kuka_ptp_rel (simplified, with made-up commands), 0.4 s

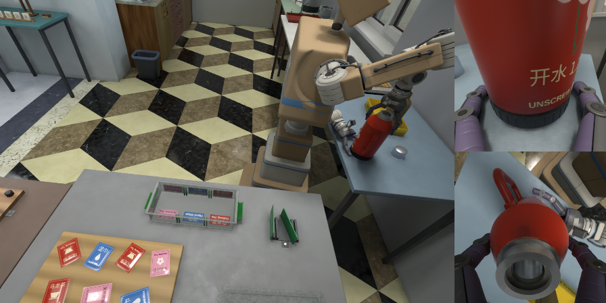R joints 125 1 -114 108 -58 25 63, 327 -72 962, 1 -1 -100, -70 72 -1, 99, tips 0 -59 146, 0 56 147. L joints 4 17 -62 93 6 -1 101, 324 -69 791, 57 -80 -18, -82 -58 0, 124, tips 0 71 146, 0 -70 147. Torso joints 482. Base. Camera -163 -1023 1552, -13 70 -71, 97 25 6

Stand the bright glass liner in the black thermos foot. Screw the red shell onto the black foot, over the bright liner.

R: PTP_REL {A1 4.22, A2 -1.39, A3 -5.36, A4 1.83, A5 7.78, A6 1.03, A7 -47.10}
R: GRIP(84.0)
L: PTP_REL {A1 0.00, A2 -0.03, A3 -0.01, A4 -0.16, A5 0.00, A6 0.12, A7 0.01}
L: GRIP(124.9)
